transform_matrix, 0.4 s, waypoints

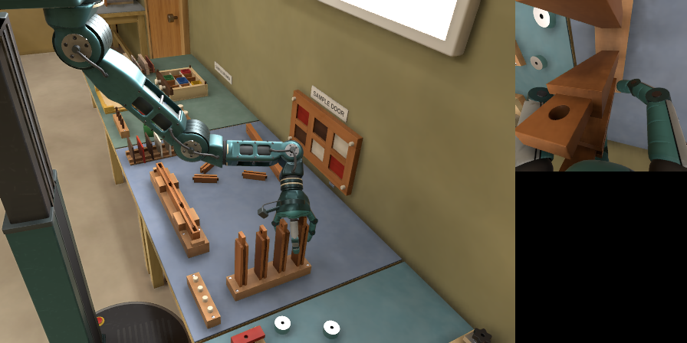R 539 -243 118, 7 -23 -97, 39 90 -19, 56, tips 0 -37 152, 31 18 153, -32 18 152. Base. Camera 128 -1001 939, 29 77 -57, 94 -33 4
matrix: -0.918 0.390 0.070 0.539 0.365 0.902 -0.232 -0.243 -0.154 -0.187 -0.970 0.118; gripper: 0.056; thumb: 0.000 -0.037 0.152; index: 0.031 0.018 0.153; middle: -0.032 0.018 0.152
base: 0.000 0.000 0.000

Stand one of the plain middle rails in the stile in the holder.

matrix: -0.918 0.390 0.071 0.539 0.365 0.902 -0.232 -0.243 -0.154 -0.187 -0.970 0.118; gripper: 0.047; thumb: 0.000 -0.033 0.152; index: 0.026 0.015 0.153; middle: -0.028 0.016 0.152
